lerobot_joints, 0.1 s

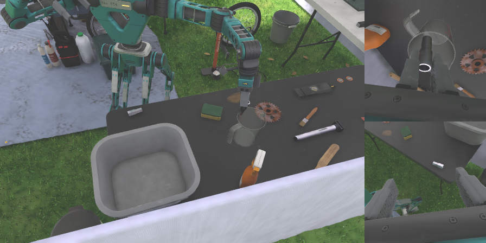R joints 82 38 -28 128 -75 90 20, 316 -57 424, 24 74 -63, 96 -30 1, 94. L joints 105 72 -92 52 -98 89 -117, 460 659 235, 18 14 -97, -98 12 -17, 22. Torso joints 121. Camera 1148 562 944, -60 -13 -79, -23 97 2
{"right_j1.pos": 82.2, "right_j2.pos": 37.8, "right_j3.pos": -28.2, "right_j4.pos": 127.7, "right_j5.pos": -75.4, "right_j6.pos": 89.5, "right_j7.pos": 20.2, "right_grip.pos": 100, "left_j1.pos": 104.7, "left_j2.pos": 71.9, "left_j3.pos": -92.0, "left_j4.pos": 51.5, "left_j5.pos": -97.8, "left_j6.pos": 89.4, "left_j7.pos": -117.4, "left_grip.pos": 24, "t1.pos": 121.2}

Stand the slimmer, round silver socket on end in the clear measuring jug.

{"right_j1.pos": 82.2, "right_j2.pos": 37.8, "right_j3.pos": -28.2, "right_j4.pos": 127.8, "right_j5.pos": -75.4, "right_j6.pos": 89.5, "right_j7.pos": 20.2, "right_grip.pos": 100, "left_j1.pos": 104.1, "left_j2.pos": 69.5, "left_j3.pos": -93.9, "left_j4.pos": 48.0, "left_j5.pos": -103.4, "left_j6.pos": 87.5, "left_j7.pos": -123.9, "left_grip.pos": 0, "t1.pos": 121.3}
